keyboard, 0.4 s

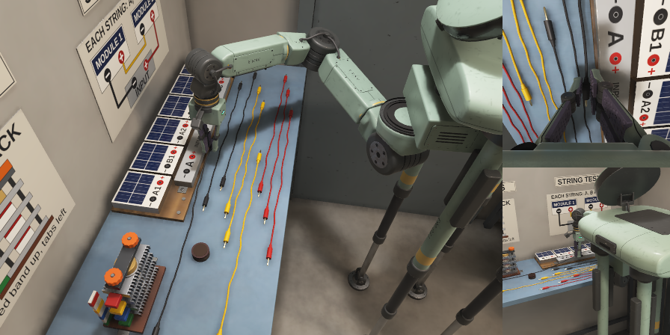R -119 742 772, -1 100 -5, -95 0 30, 11. Camera 806, 0 74 68, 100 1 0

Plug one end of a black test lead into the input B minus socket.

> a12 r82 w22 k10 e22 j6 x3
